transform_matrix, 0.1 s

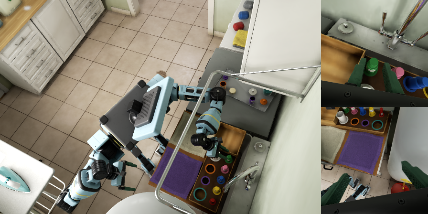R 340 -252 317, 42 40 -82, 69 -73 0, 110. L 591 204 142, 67 33 -67, 45 -89 0, 36. Base. Camera 800 -235 1596, -43 25 -87, 71 68 -16
right matrix: 0.592 0.689 0.419 0.340 0.563 -0.725 0.397 -0.252 0.577 0.001 -0.817 0.317; gripper: 0.110
left matrix: 0.595 0.451 0.666 0.591 0.302 -0.893 0.334 0.204 0.745 0.002 -0.667 0.142; gripper: 0.036
base: 0.000 0.000 0.000

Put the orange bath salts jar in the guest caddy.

right matrix: 0.592 0.689 0.419 0.340 0.563 -0.725 0.396 -0.252 0.577 0.002 -0.817 0.317
left matrix: 0.597 0.451 0.664 0.588 0.302 -0.893 0.334 0.209 0.743 0.002 -0.669 0.142
